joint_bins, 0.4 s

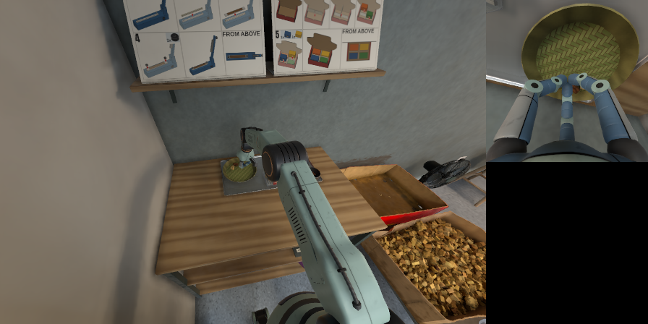R joints -5 64 49 3 50 -81, 723 80 62, 21 7 -98, 10 99 9, 2, tips 0 -9 147, 9 6 147, -7 4 147. Torso joints 311. Base. Camera 50 197 747, 71 -12 -70, -17 -99 0

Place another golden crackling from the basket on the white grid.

128 146 92 122 133 157 64 128 115 128 138 133 128 118 134 128 128 128 128 128
